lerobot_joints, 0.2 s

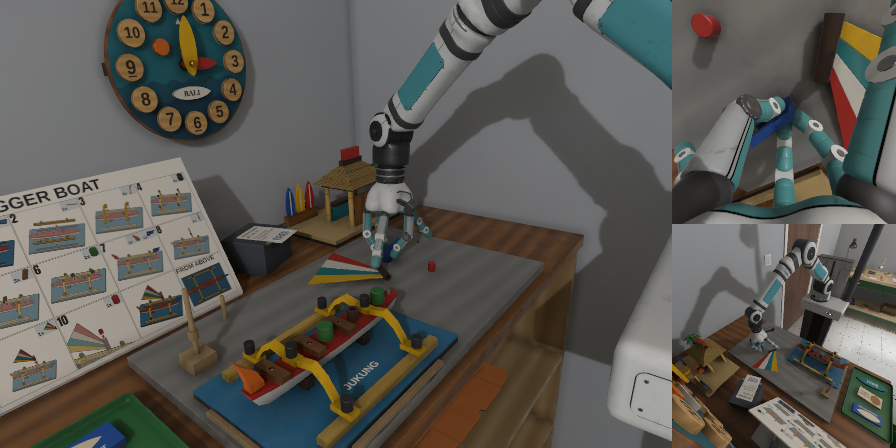R joints 14 44 89 6 50 -23, 638 -127 42, -1 9 -100, 100 9 0, 11, tips 0 -12 147, 112 -36 130, 8 12 147, -8 12 147, -112 -37 130. Torso joints 660. Base. Camera 119 589 432, 64 -69 -35, -75 -66 -6
{"j1.pos": 14.4, "j2.pos": 43.6, "j3.pos": 88.6, "j4.pos": 6.2, "j5.pos": 49.6, "j6.pos": -23.5, "grip.pos": 7, "thumb_x.pos": 0.0, "thumb_y.pos": -12.2, "thumb_z.pos": 147.3, "index_x.pos": 111.8, "index_y.pos": -36.5, "index_z.pos": 130.1, "middle_x.pos": 8.4, "middle_y.pos": 12.2, "middle_z.pos": 146.7, "ring_x.pos": -7.9, "ring_y.pos": 11.8, "ring_z.pos": 147.2, "little_x.pos": -112.5, "little_y.pos": -36.6, "little_z.pos": 129.5, "t1.pos": 660.5, "forward.pos": 0.0, "left.pos": 0.0, "turn_left.pos": 0.0}

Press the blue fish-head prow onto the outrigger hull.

{"j1.pos": 14.4, "j2.pos": 43.3, "j3.pos": 88.7, "j4.pos": 6.2, "j5.pos": 49.8, "j6.pos": -23.4, "grip.pos": 0, "thumb_x.pos": 0.0, "thumb_y.pos": 5.8, "thumb_z.pos": 135.8, "index_x.pos": 105.7, "index_y.pos": -34.5, "index_z.pos": 135.1, "middle_x.pos": -0.4, "middle_y.pos": -0.5, "middle_z.pos": 138.0, "ring_x.pos": 0.6, "ring_y.pos": -0.7, "ring_z.pos": 137.7, "little_x.pos": -105.3, "little_y.pos": -34.5, "little_z.pos": 135.7, "t1.pos": 660.5, "forward.pos": 0.0, "left.pos": 0.0, "turn_left.pos": 0.0}
